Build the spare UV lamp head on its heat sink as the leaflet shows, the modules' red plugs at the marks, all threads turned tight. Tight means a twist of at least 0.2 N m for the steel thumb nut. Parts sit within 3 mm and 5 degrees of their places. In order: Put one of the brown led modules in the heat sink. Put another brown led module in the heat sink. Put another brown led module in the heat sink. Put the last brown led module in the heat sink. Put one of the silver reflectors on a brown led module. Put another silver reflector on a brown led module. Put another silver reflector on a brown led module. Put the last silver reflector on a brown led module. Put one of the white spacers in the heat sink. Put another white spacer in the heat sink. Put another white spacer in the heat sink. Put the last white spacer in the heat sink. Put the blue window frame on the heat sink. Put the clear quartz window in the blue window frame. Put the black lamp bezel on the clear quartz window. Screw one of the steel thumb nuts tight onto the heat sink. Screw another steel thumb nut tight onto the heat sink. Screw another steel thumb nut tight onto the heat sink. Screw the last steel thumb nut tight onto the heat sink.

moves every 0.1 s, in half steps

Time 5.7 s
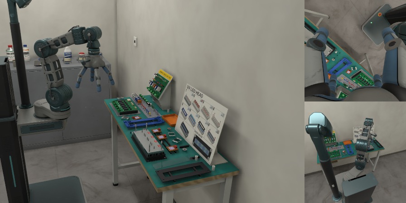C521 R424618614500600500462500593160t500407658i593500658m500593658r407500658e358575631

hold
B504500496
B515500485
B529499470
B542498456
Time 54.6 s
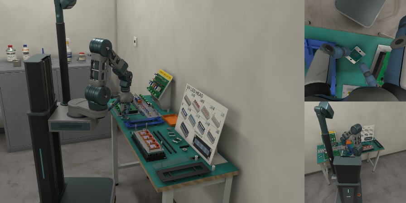C521 R457693684500600499527501596040t500470657i622500640m500529656r377500639e428575644

R500540502t500497501i502500498m500504502r499500499
R500520500r499500499
R500506498e493512495
Re489512489
hold
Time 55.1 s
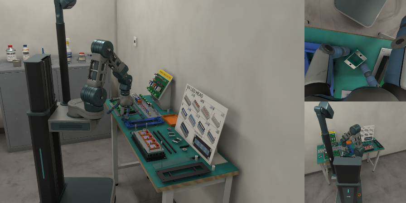C521 R457697684500600500526500596045t500468657i624500638m500532657r376500639e430577647

hold
hold
Rt500504500m500495500
R500500500
Rt500505500m500495500
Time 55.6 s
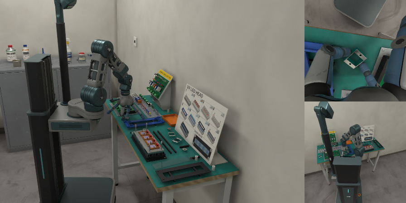C521 R457697685500600500526500597038t500471657i624500638m500529658r376500638e430577647

Rt500505500m500495500
Rt500505500m500495500
Rt500500501m500495500
Rt500502499i499500501m500496498
Rt500503498i497500503m500495497r503500503
R500492500t500506498i495500504m500494498r504500504
R500476500i495500504m500494498r505500504
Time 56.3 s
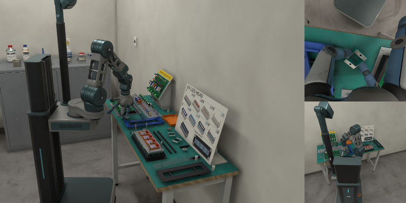C521 R457695685500600500526500597032t500475657i620500641m500526658r379500641e429577646

R502448498500502500500t500505499i496500504r504500503
R505416491500504500500i494500505r503500503
R513402472500508500500r506500504
R524404447500514500500i498500501
R536426419500522500500
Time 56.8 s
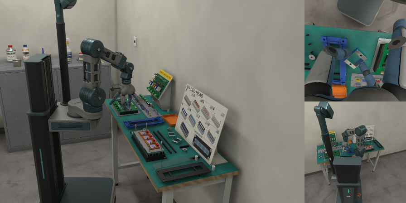C521 R461674677501600501534499594032t500475658i614500646m500526658r387500647e419574632

R544458400500530500500i500500499r502500502
R549482389498534502500i497500502
R551494387498536502500
R551500389498540500500r499500499
R549502389498542498500r496500497
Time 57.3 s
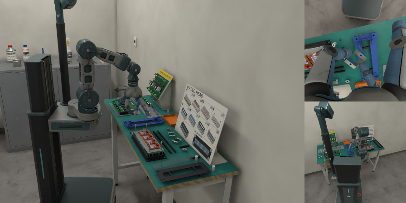C521 R473670648499600501562500578032t500475658i612500648m500526658r387500648e412574626

R551500389498542498500
R551500389498540498500r499500499
R549500387498540500500r499500499
R549500387498538500500e537510475
R551500387500536498500r502500501
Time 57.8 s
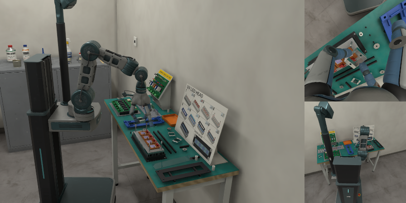C521 R486670619499600501586501552032t500475658i612500648m500526658r384500645e419575622

R550502385500532498500
R553506387498526498500r504500503
R553512389498518498500
R541524408498512498500
R526540446
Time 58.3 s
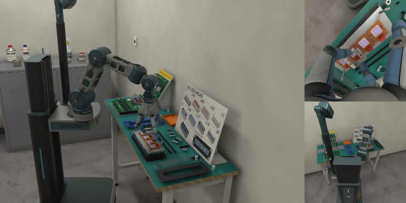C521 R497674591499600501594500535032t500475658i612500648m500526658r388500648e433581612

R512538480
hold
R502504500
hold
hold
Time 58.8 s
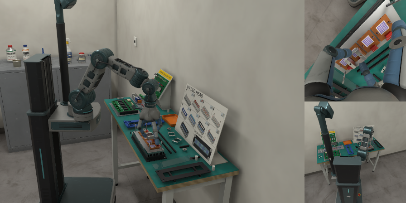C521 R498678590500600500594500535032t500475658i612500648m500526658r389500648e436583611

R500512502
R500524500
R500528500
R500522500
hold
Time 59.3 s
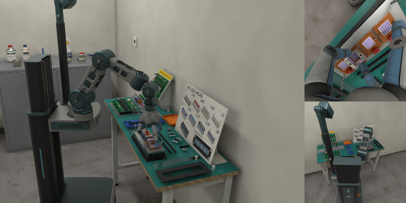C521 R498683590500600500594500535032t500475658i612500648m500526658r389500648e438584610

hold
Rt500503499m500495499
Rt500501500m500498500
Rt500499500m500501500
Rt500497500m500504500
Rt500495499m500506500
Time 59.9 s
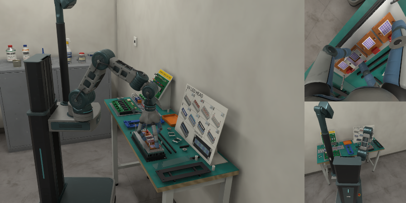C521 R498683590500600500594500535034t500473658i612500648m500526657r389500648e437584610

Rt500493499i506500496m500509500r494500495
Rt500495500i509500493m500510501r491500493
Rt500498500i509500493m500509501r490500492
Ri507500494m500502501r493500494
R500500500t500501500m500498500r495500496
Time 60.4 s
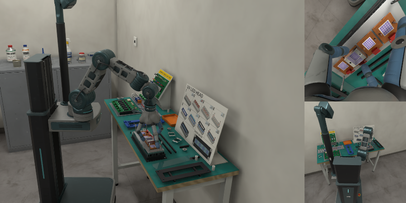C521 R498683590500600500594500535050t500467658i621500641m500536658r379500641e438584610

R500498500m500497500
R500484500i502500499
R502466504
R512442519500502500500
R529428537500508498500
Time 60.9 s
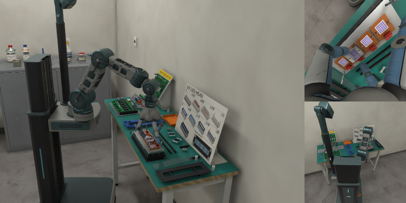C521 R499676592500600500594500535046t500467658i624500638m500533658r376500638e436582612

R548444565500518496500
R565472589501526494500
R573492600501532492500
R573498600503534490500e539510538
R572502598503532490500e543514537
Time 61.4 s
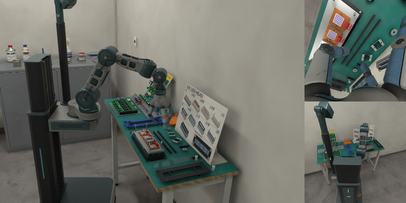C521 R516668613506600499599494511046t500467658i624500638m500533658r376500638e443582622

R570508594503528492500
R556514576501518496500
R537518552502508498500
R519514524
hold
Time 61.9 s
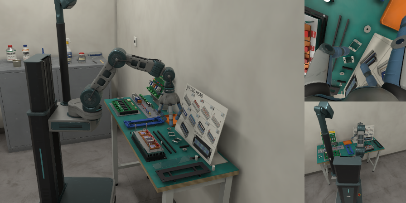C521 R529672630510600499599490496046t500468658i624500638m500533658r376500638e453585629

R500500500500500498500
hold
R500498500
R500512500t500493500m500507500
R500534500
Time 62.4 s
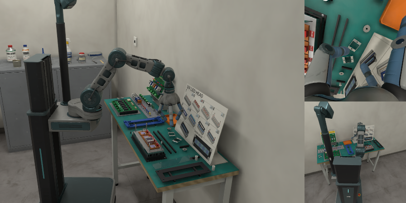C521 R529672630511599499599489496049t500466658i624500638m500534658r376500638e453585629

R500562498m500505500
R500588498
R500592498
R500572500
R498546500
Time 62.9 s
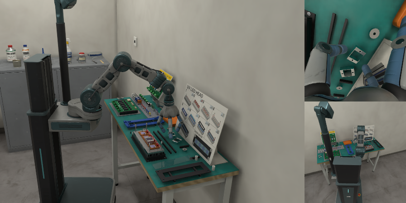C521 R529692630510600499599490496059t500461658i624500638m500539658r376500638e460591629

R500530500
R500520500
hold
hold
hold
R498500500t500505500m500494500
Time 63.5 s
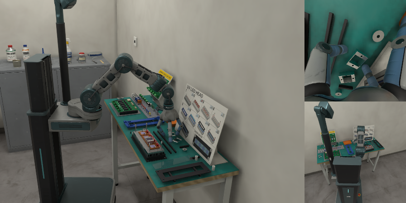C521 R529696630510599499599490496059t500461658i624500638m500539658r376500638e462592629

hold
R500500500500500502500t500505500
R500500500500500504500t500505499i499500501m500493498
R502500500501500506500t500509497i496500503m500486495r504500503
R502500500501500506500t500501500i500500499m500499500r500500499
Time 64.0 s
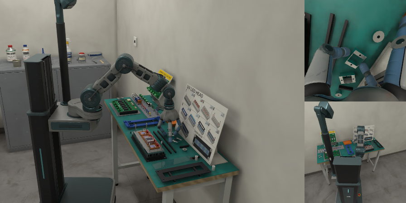C521 R529696630507600500600493496036t500472656i622500640m500527655r378500640e462593629

R502500500501500506500t500497501i501500499r499500499
Rm500507503
R502500500499500504500m500504501
R502500500499500506500m500501500
R502502500501500506500
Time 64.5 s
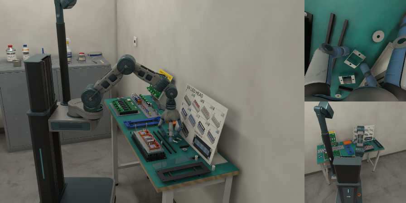C521 R529696630502600500600498496046t500467657i624500638m500532657r376500638e465594630

R502500500501500506500
R500500500
hold
hold
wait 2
Rt500505500m500495500
